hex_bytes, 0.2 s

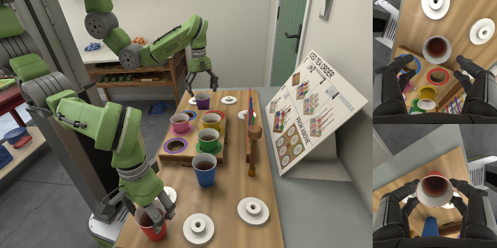R -137 435 284, 0 100 0, -81 0 59, 54, tips 19 -35 147, 18 35 146, -18 32 146, -18 -33 146. L 22 385 834, 0 100 -1, 97 0 24, 85, tips 19 50 146, 18 -51 147, -18 -51 146, -18 51 146. Base. Camera 524, -7 55 83, 99 12 0

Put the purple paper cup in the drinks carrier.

800800800800800800AF180080080080080080080080080080080080089382584A80080080051D800800800800800800800800800800800800800800800
